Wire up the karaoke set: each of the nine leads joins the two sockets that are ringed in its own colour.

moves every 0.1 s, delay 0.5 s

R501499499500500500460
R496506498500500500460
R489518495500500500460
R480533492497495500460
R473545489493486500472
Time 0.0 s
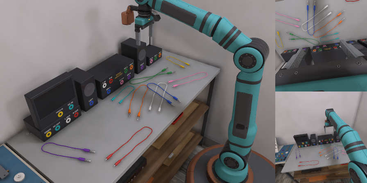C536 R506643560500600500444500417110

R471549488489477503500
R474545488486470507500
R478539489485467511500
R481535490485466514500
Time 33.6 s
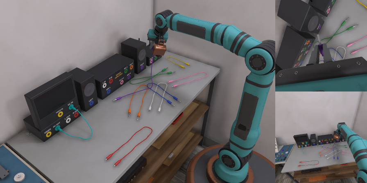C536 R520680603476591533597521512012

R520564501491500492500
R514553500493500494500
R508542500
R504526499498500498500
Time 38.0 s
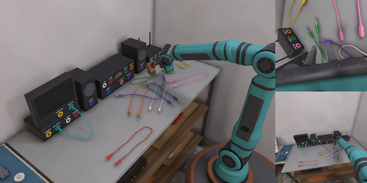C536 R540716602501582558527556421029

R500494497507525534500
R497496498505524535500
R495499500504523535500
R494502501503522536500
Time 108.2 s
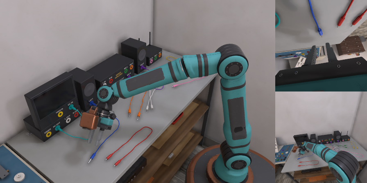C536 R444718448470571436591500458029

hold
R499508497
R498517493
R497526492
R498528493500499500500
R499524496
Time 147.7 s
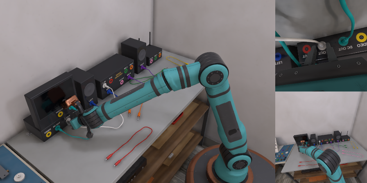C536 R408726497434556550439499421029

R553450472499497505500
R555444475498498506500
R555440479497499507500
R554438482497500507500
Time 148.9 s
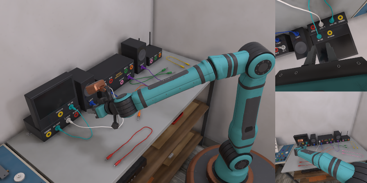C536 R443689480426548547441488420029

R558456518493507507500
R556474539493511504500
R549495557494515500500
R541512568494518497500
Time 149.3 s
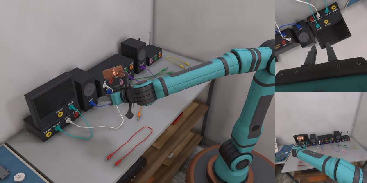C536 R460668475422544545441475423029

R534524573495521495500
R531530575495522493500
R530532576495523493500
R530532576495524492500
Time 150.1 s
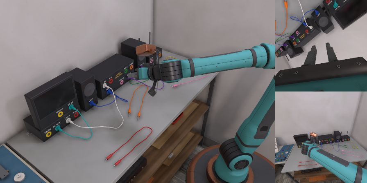C536 R491659501435548559424462446029

R530532576494526492500
R529532575494526492500
R529531575494525493500
R529532574494525493500
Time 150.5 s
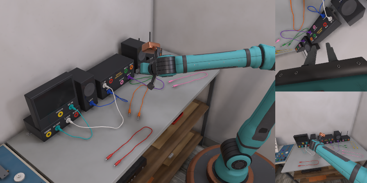C536 R500669526456556570410467471029

R529531574493525493500
R528531574493525493500
R528531574493524493500
R528531573493523494500
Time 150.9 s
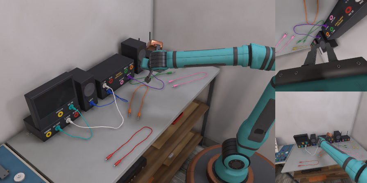C536 R510680550482564574404473499029

R528531573494522494500
R528531572494521495500
R528532572495519495500
R527532571495517495500
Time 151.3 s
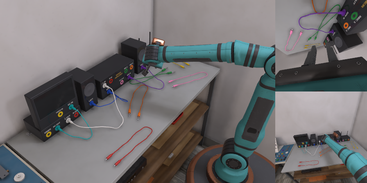C536 R519690574507571570406481528029

R525533567496515496500
R522533560496512496500
R517533545497509496500
R512531530
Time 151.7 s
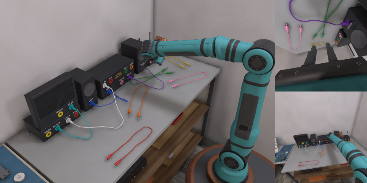C536 R528700598528575560415490551029

R506521516499503498500
R503511507
hold
hold
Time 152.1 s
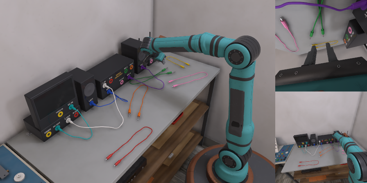C536 R536711619541577549425497566029

hold
hold
hold
hold
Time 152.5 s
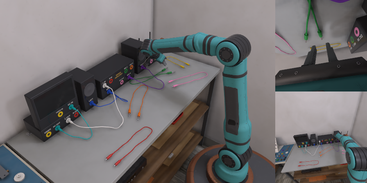C536 R539719627545577546428501570029

R500499497
hold
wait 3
R502508502
R504518505501500500500
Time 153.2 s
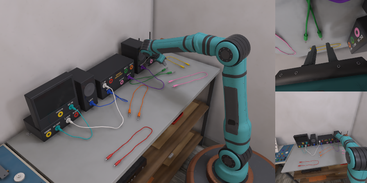C536 R539720627545577546428501570029

R504526506
R504528505
R503524503
R502519501
R501511500
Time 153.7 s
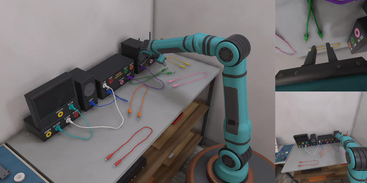C536 R539720627545577546428501570029

hold
R500501499500500501500
hold
hold
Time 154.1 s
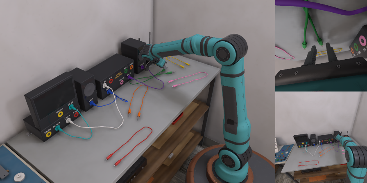C536 R540729629545576546429500570029

hold
R501499499500500500470
hold
hold
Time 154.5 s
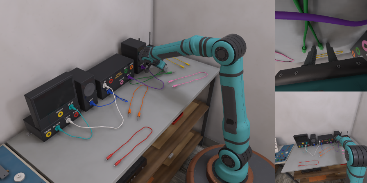C536 R540732629545576546428500570029

hold
hold
hold
hold
hold
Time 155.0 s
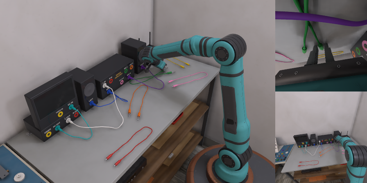C536 R540733629545577546428500570013

R496485495
R493472492499498501500
R490461490494489503500
R491460490487479506500
R492464493483471508500
R495470496482467509500
R497474500484464510500
R500475503487463510500
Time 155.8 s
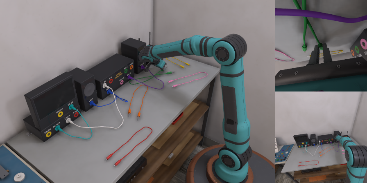C536 R539729628545577546428500570012

R504478508491462511500
R508483511495462511500
R512489514498463510500
R514494516501464510500
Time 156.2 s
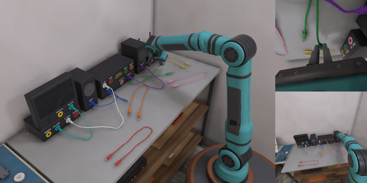C536 R537718626527587542412504547012

R514497517504465509500
R514500518508466509500
R514502518511467508500
R513503518514469507500
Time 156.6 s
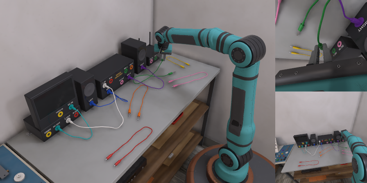C536 R537711628499593536400497507012

R512505518516471506500
R509506519518472505500
R506510522519475503500
R501512524517479502500
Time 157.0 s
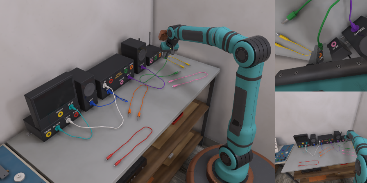C536 R542710634476591533407487467012

R493515523512486501500
R487515520507492500500
R488510513
hold
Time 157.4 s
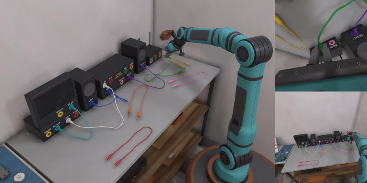C536 R545712640457583536424489436012

R498500501
hold
hold
R498506500
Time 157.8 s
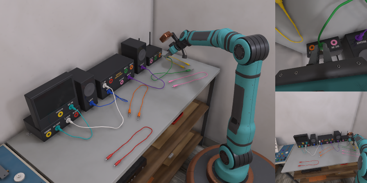C536 R544717648449577539438499421012

R497513501
R495519503
R494520504
R492515505
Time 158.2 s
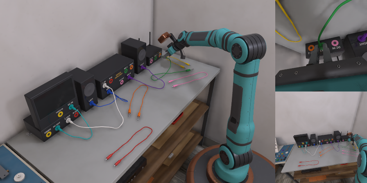C536 R542719650449576539439500421012

R491509505
R491504505
R492501505
R493499505
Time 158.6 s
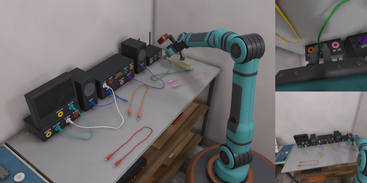C536 R541722650449576539439500421012

R493498505
R492498505
R491498505
R491499506
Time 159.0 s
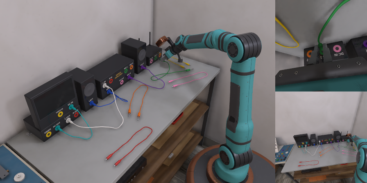C536 R539727652449576539439500421012

R491499506500499500500
R492499506
R492499506
R492500505
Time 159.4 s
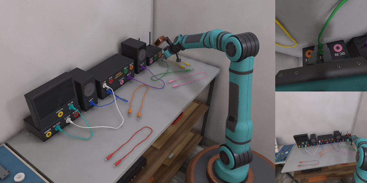C536 R536727654449576539439500421012

R492500505
R491500506
R491500506
R491501506
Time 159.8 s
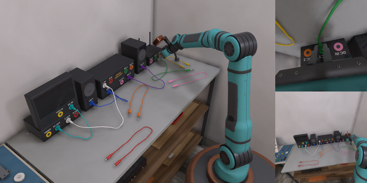C536 R534727657449577539439500421012

R491501506
R492501505
hold
hold
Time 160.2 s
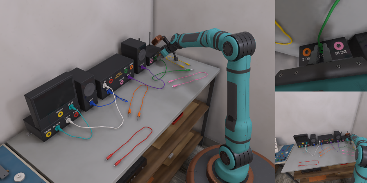C536 R532727658449577538440500420012

R496500502
R498500500
R500499499
R500499498
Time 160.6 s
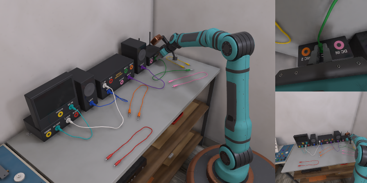C536 R531727659449578538439500420012

R500499498
hold
hold
R500499499500500501517
hold
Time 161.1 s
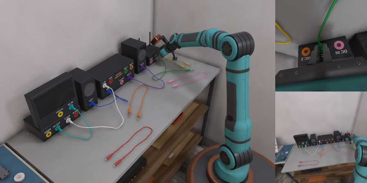C536 R531727659450577538439500420012

hold
hold
R504491496
R510480491
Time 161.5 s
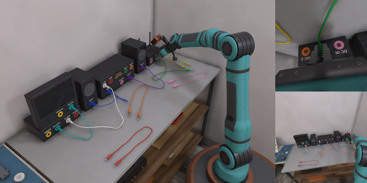C536 R531727659449577539439500421012

R518468485497504500500
R527461480491512501500
R531463479485521501500
R531471480480528500500
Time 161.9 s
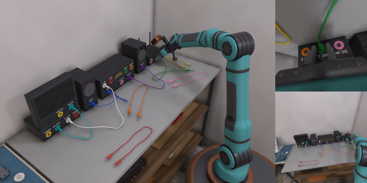C536 R531727659448576539439499421029

R528480482478532499500
R526485484478534497500
R525489484479536495500
R525491484481537494500
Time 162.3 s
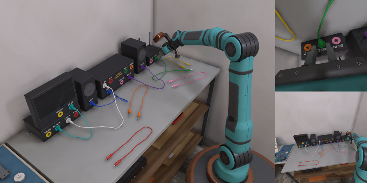C536 R536719655450577538436496423029

R525492484484538493500
R525493484486539491500
R525493484489540490500
R524494484492540489500
